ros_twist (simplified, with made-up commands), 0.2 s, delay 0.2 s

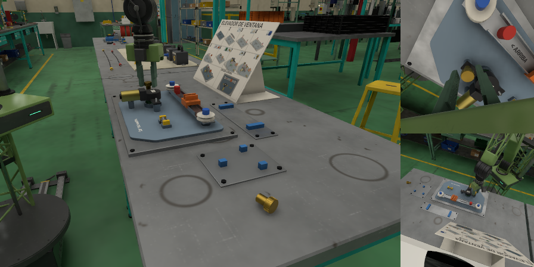R 672 209 68, 0 0 -100, 99 12 0, 35. Base. Camera 1150 -559 301, -32 85 -42, 94 35 -1

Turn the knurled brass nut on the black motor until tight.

twist: {linear: {x: 0.000, y: 0.001, z: 0.000}, angular: {x: -0.04, y: 0.02, z: 1.60}}
gripper: {position: 0.035}
cmd_vel: {linear: {x: 0.000, y: 0.000}, angular: {z: 0.00}}
